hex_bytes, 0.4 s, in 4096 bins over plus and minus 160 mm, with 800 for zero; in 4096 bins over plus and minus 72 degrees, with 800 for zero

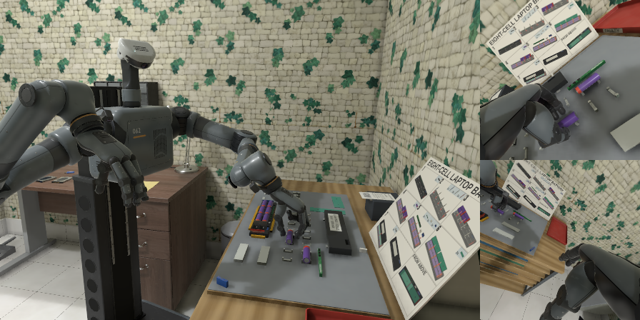R -254 224 661, 0 100 -1, 89 0 -45, 96, tips 17 -13 122, 29 106 123, 6 107 125, -18 107 121. L 156 420 896, 0 100 0, -98 0 20, 25, tips 17 -26 124, 25 -68 125, 6 -67 125, -13 -40 67. Base. Camera 461, 0 22 98, 100 -2 0

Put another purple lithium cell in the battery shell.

80080080080080080000080080080080080080080080080080080080080680A849800800800FFF8017C08007EF84F7FE80084C801800800800800800800
